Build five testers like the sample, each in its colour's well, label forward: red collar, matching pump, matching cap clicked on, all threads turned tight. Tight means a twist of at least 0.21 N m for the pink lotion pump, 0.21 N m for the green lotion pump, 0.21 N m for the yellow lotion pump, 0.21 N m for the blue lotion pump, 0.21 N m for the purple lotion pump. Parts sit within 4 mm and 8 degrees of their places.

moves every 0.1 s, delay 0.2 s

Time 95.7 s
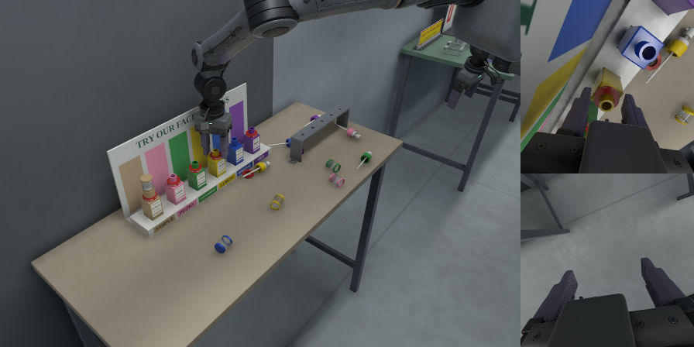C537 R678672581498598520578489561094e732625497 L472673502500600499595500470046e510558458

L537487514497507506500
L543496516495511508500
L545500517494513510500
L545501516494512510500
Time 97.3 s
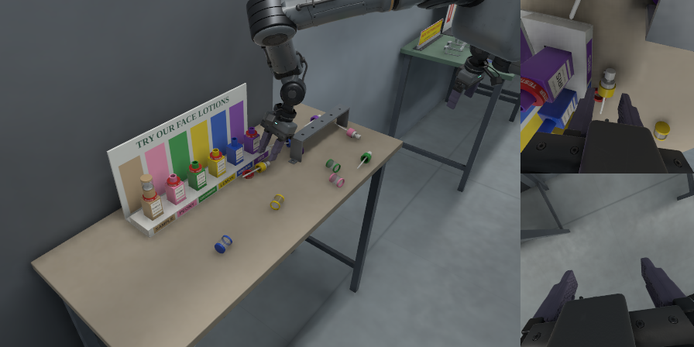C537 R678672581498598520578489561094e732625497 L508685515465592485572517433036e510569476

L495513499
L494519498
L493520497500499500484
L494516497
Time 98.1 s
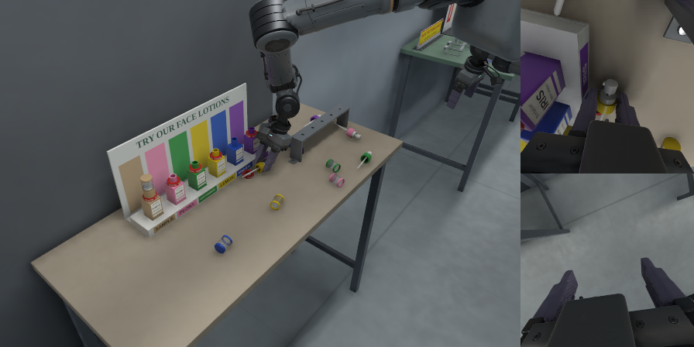C537 R678672581498598520578489561094e732625497 L504694514465592485573517433029e512573478

L500502499500500500490
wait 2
L501495499
L501487500501499501500
L495475499506493505500
L488468497513486509500
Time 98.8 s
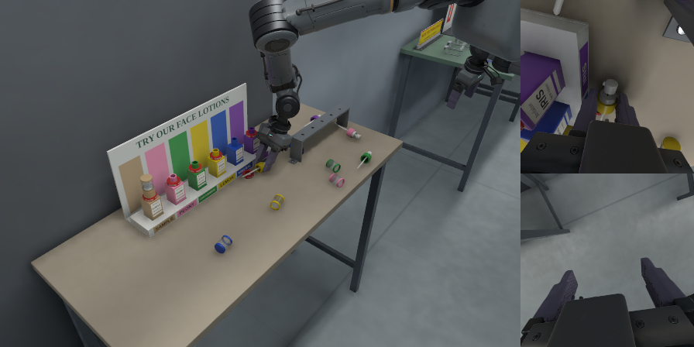C537 R678672581498598520578489561094e732625497 L505693514465592485573517433029e511572476

L482469495520479513500
L480474494526475515500
L481476495530474515500
L480476494531474514500
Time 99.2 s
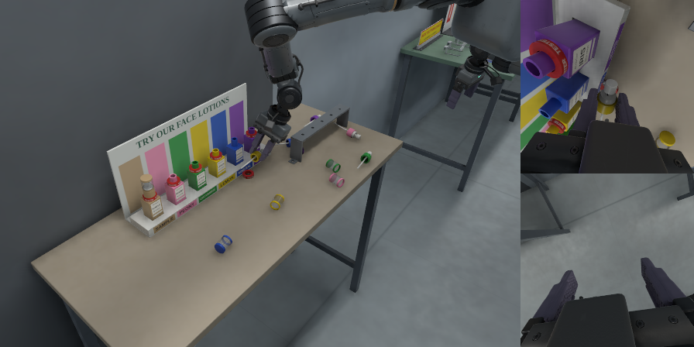C537 R678672581498598520578489561094e732625497 L499680512453588496582542460029e510564462

L481478495531477511500
L483480496529481509500
L484480495528483508500
L485481495528485507500
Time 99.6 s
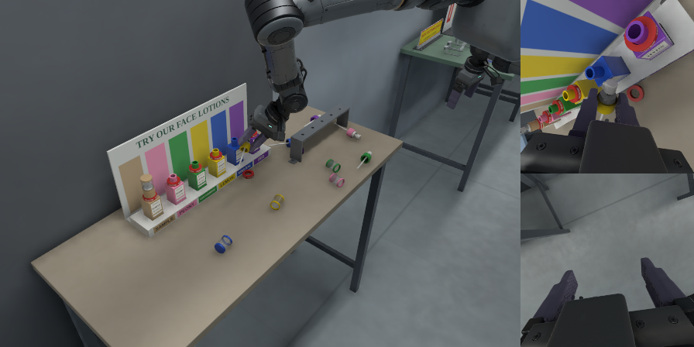C537 R678672581498598520578489561094e732625497 L491670510436575513576563516029e512557448

L485481495528486507500
L484480496531486506500
L482478495534486506500
L482476494537487505500
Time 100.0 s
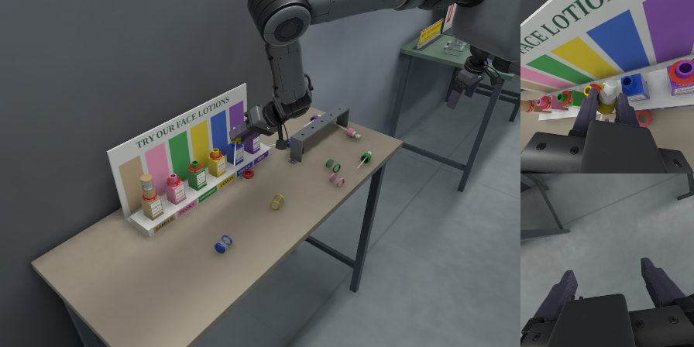C537 R678672581498598520578489561094e732625497 L484662508424560525562553558029e513557444

L481475494539488505500
L481476493534491504500
L482477493525495503500
L486486495515498502500
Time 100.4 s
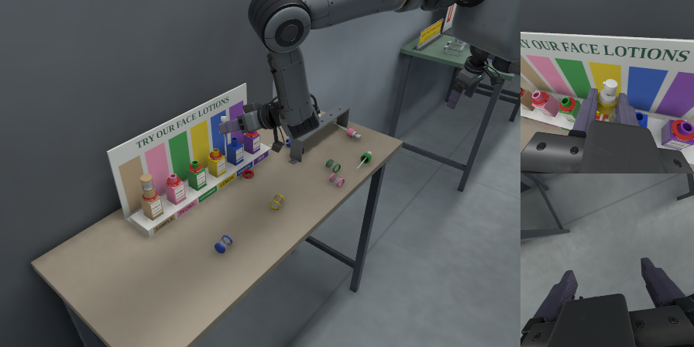C537 R678672581498598520578489561094e732625497 L476651504415537537544514589029e513561446

L492498497
L497504500501500500500
L499503500
L500501500
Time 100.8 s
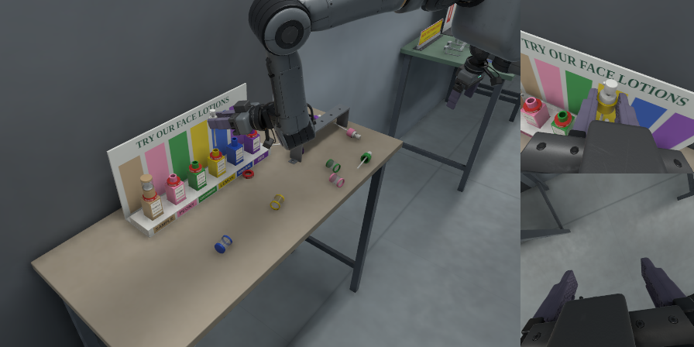C537 R678672581498598520578489561094e732625497 L471646502413528540541498591029e513562446

hold
hold
L500503501500500499500
L500507500
L500512500500500499500
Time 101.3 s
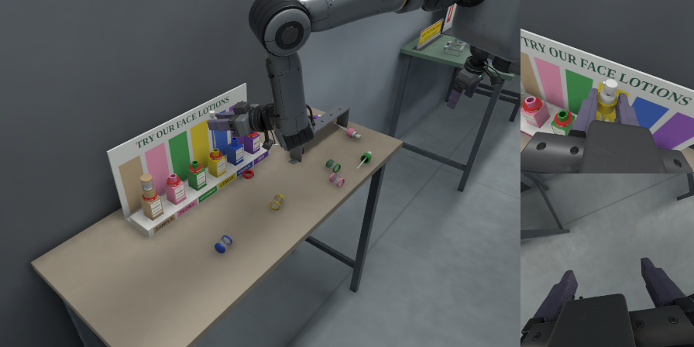C537 R678672581498598520578489561094e732625497 L471647502413528540541498591029e513562446

L501518500
L500522500
L500524500
L500520500
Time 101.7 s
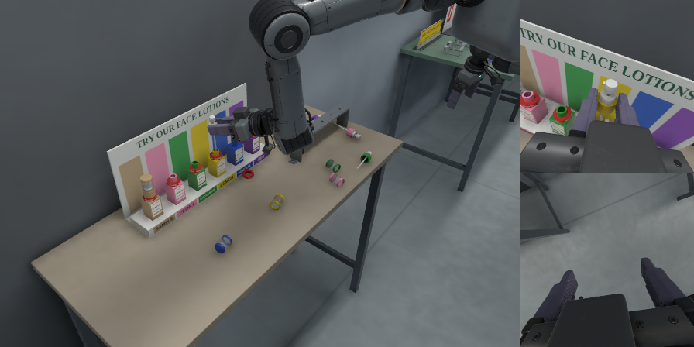C537 R678672581498598520578489561094e732625497 L471653502413529540541498591029e513567449

L501513500
L500507500
hold
hold
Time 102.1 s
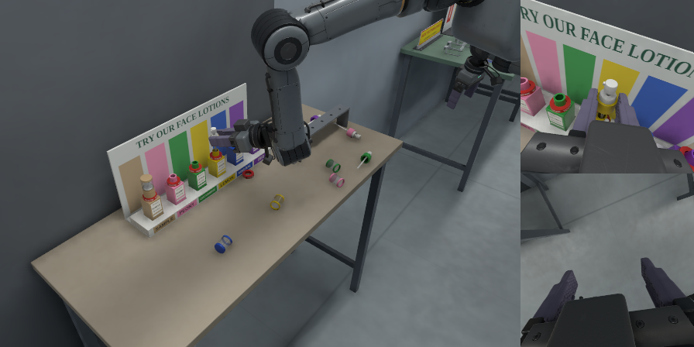C537 R678672581498598520578489561094e732625497 L471661502413529540541498591029e514572452

L500500500
L500504499
L501508499500500501500
L501510500
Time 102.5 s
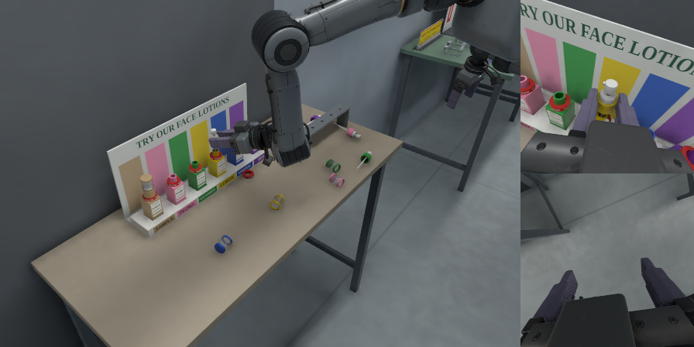C537 R678672581498598520578489561094e732625497 L471662502413529540541498591029e514573452

L501510500
L500507500
L500505500
hold
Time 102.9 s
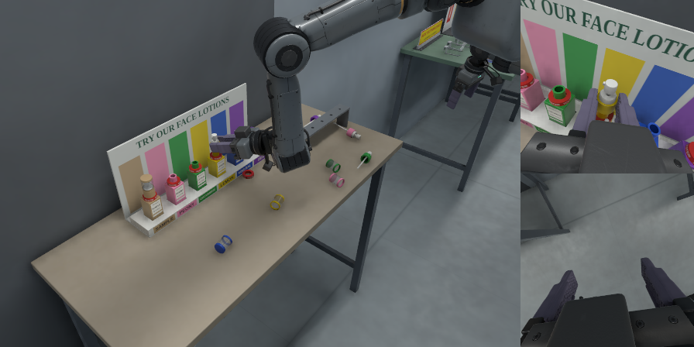C537 R678672581498598520578489561094e732625497 L471666502413529540541498591029e515577454

hold
hold
L499502500
L499504501
L500503501
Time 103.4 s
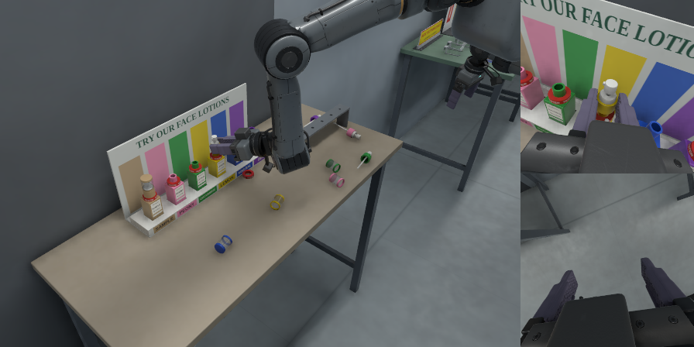C537 R678672581498598520578489561094e732625497 L471667502413529540541498591029e515577454

hold
hold
L500501500
L500501500500500500513
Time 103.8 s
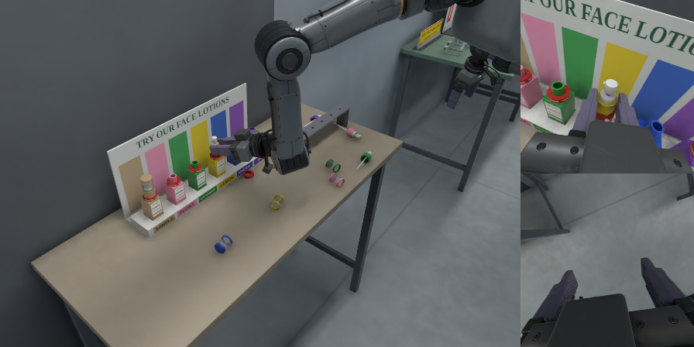C537 R678672581498598520578489561094e732625497 L471668502413529540541498591029e515578454

hold
hold
hold
hold
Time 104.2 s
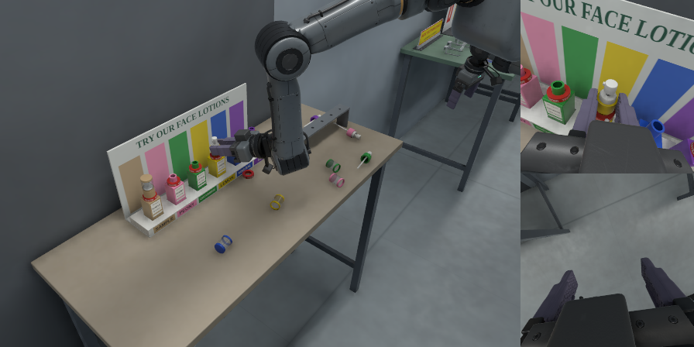C537 R678672581498598520578489561094e732625497 L471668502413529540541498591035e515578454

hold
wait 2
L501498499497501497500
L502497499494502493500
L500499500491504487500
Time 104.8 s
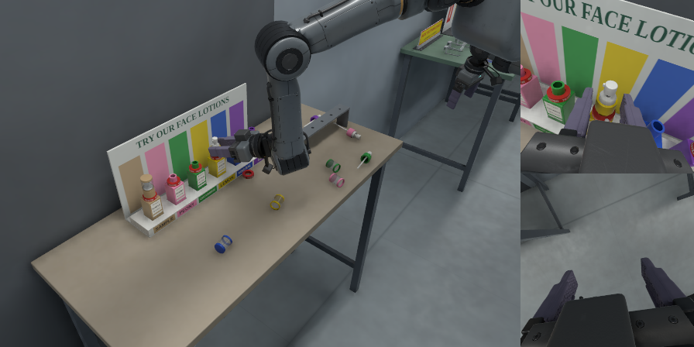C537 R678672581498598520578489561094e732625497 L471668502414531540542499591042e515576453

L500501501487506482500
L501502501486507480500
L502503501486508478500
L502504500485509478500
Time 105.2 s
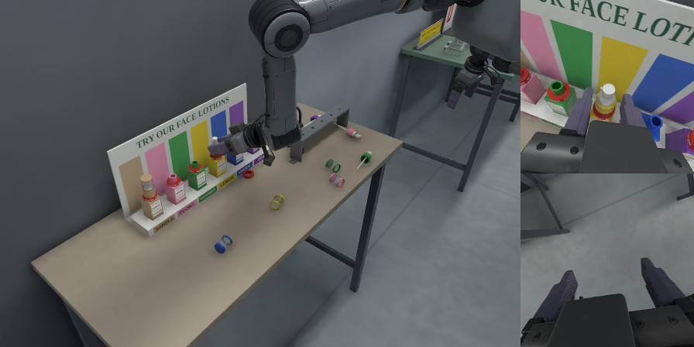C537 R678672581498598520578489561094e732625497 L471668503427556539549504587042e513558444

L501504499483511477500
L501504499481513475500
L500502498479514475500
L499502498477516476500
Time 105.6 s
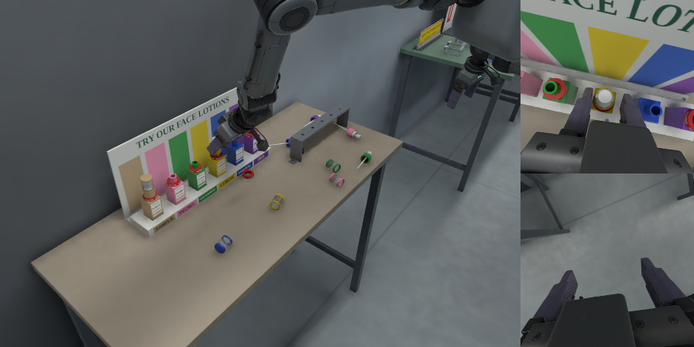C537 R678672581498598520578489561094e732625497 L472669503458585530564505577042e515548439

L499501499478516478500
L500501499481514481495
L500503500487510486500
L500505501493506492475
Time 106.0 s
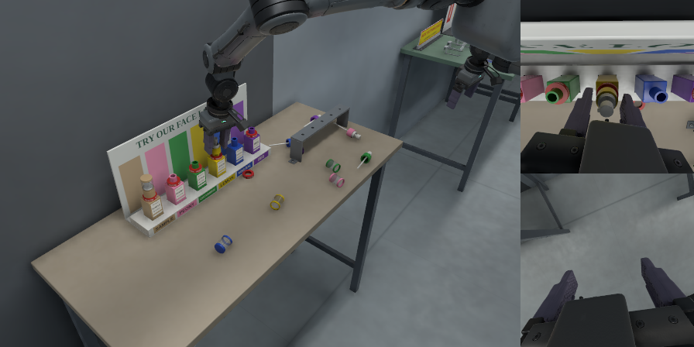C537 R678672581498598520578489561094e732625497 L471669502492599507581502559042e511555449

L499505500496503497500
L499503500498501499500
hold
hold
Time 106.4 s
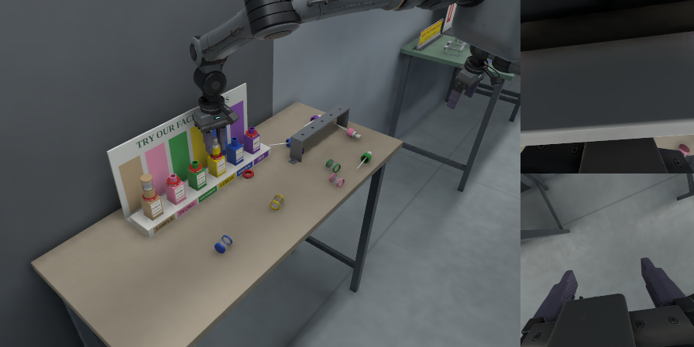C537 R678672581498598520578489561094e732625497 L471670502500600500584500554029e510559455

hold
L500503499500515500500
L500503499500530500500
L501503499500541500500
L501503499500549501500
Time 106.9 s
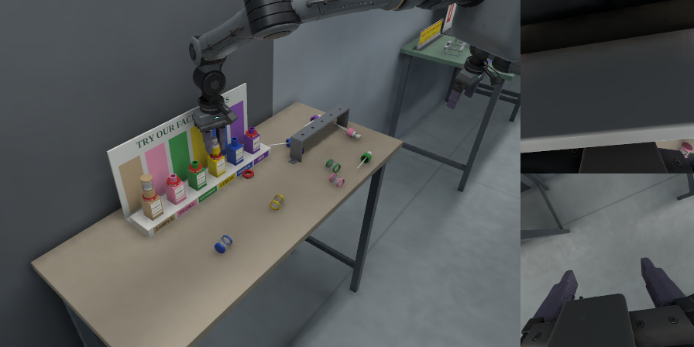C537 R678672581498598520578489561094e732625497 L471670502500600500591500541029e510559456

L501503499500553501500
L500503500499553500500
L500503500499553500500
L500503500500553500500e499497503
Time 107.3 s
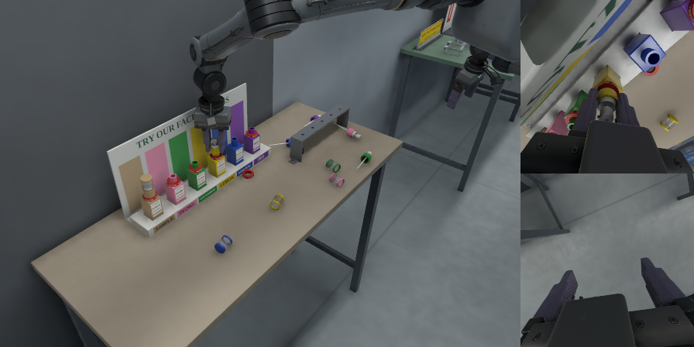C537 R678672581498598520578489561094e732625497 L471671502500600500595500470029e510559456

L500503500500553500500
L500503500500550501510
L500503499500531501508
L500502499500511500500
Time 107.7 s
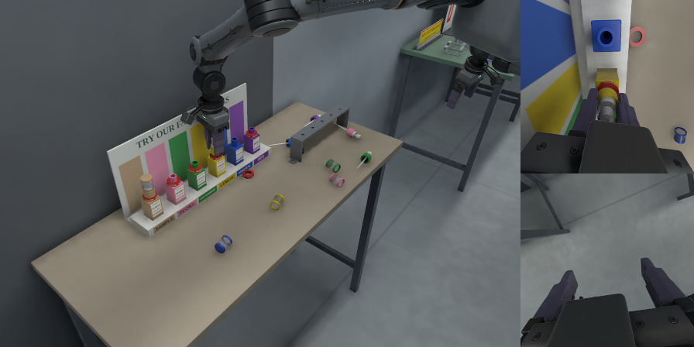C537 R678672581498598520578489561094e732625497 L471671502501600500546500411029e510558456

hold
L500502500
hold
L500500500500498501500
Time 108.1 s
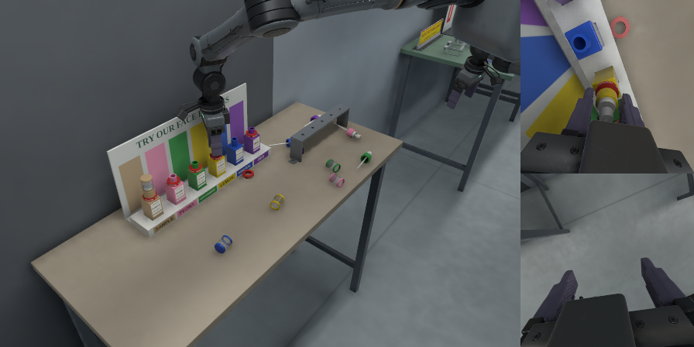C537 R678672581498598520578489561094e732625497 L471671502501600500529500404037e510558456

L500500500500487501500
L500500500500473500500
L500500500500461500500
L500500500500454500500
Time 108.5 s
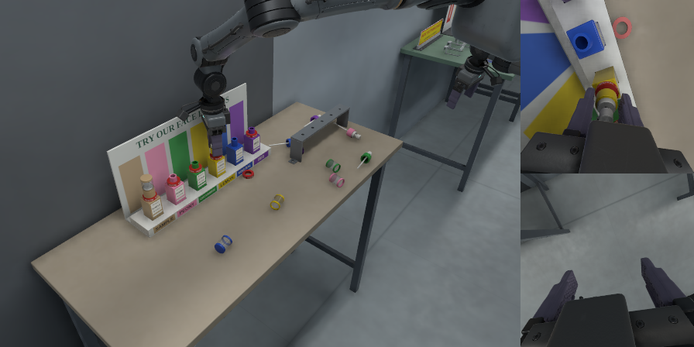C537 R678672581498598520578489561094e732625497 L471671502500600500542500409037e510558456

L500500500500451500500
L500500500500450500500
L500500500500449500500
L500500500500449500500
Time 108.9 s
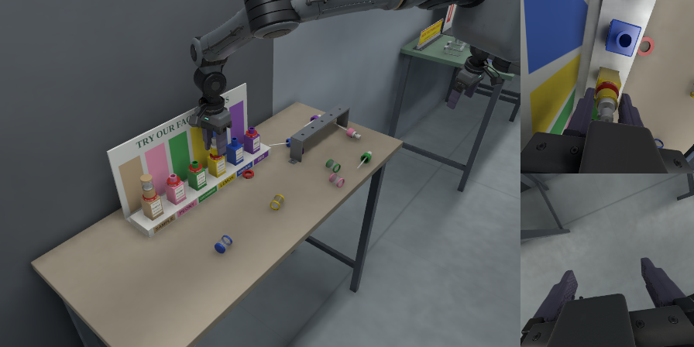C537 R678672581498598520578489561094e732625497 L471671502500600500591500458037e510559456

L500500500500450500500
L500500500500450500500
L500500500500450500500
L500501500500450500500
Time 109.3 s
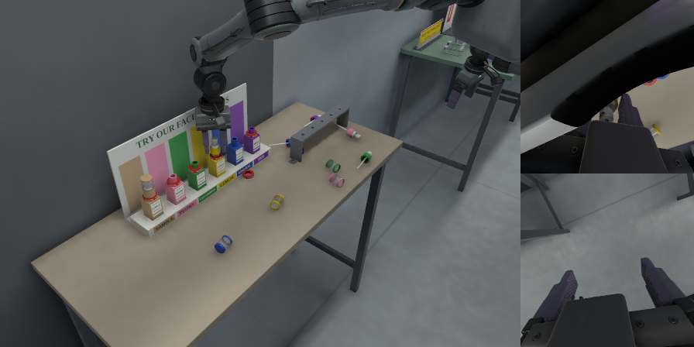C537 R678672581498598520578489561094e732625497 L471671502500600500594500533037e510559456

L500500500500450500500e499498502
L500500500500454500480
L500500501500471500500
L500501500500490500500
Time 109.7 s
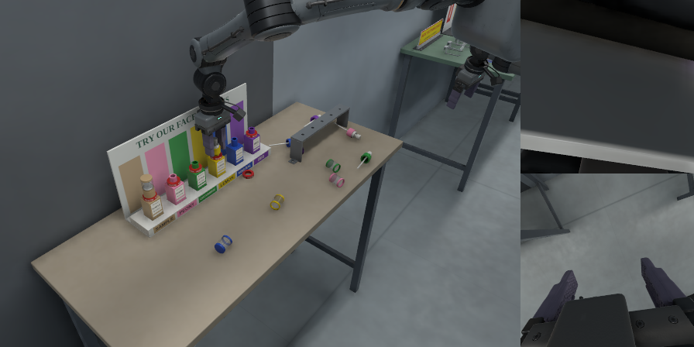C537 R678672581498598520578489561094e732625497 L471671502500600500546500589037e510559456

hold
hold
hold
L500500500500502500500
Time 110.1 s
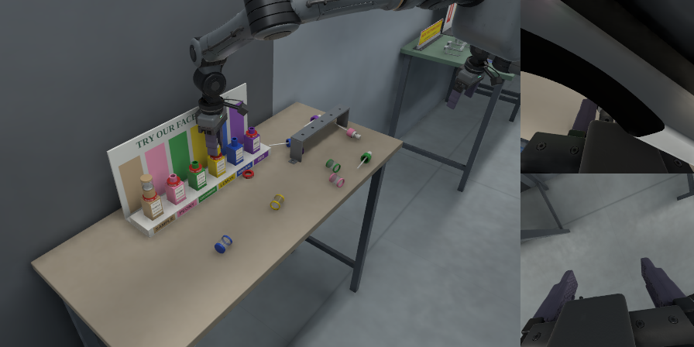C537 R678672581498598520578489561094e732625497 L471671502500600500531500595029e510559456

L500500500500514500500
L500500500500527500500
L500500500500539500500
L500500500500547500500
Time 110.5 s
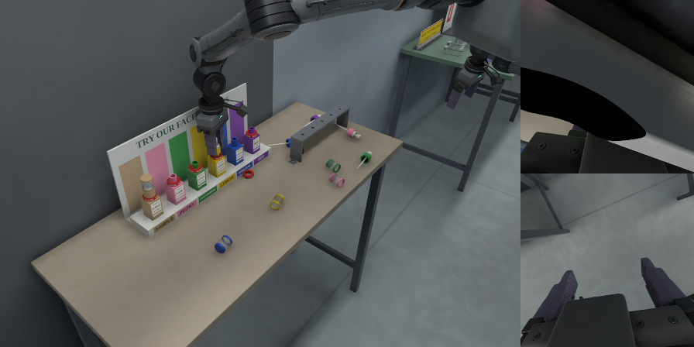C537 R678672581498598520578489561094e732625497 L471671502500600500550500587029e510559456

L500500500500549500500
L500500500500550500500
L500500500500550500500
L500500500500550500500
